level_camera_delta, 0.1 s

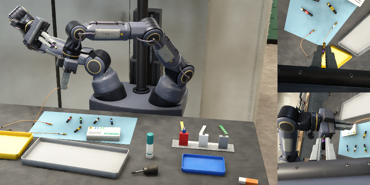R -344 512 1637, 71 34 -62, -52 84 -14, 8. L -286 650 1537, -25 96 -7, 29 1 -96, 8. Camera 845, 1 40 92, 100 -1 0

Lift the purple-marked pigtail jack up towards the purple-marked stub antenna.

R500500500500500500492 L515455496502478504492
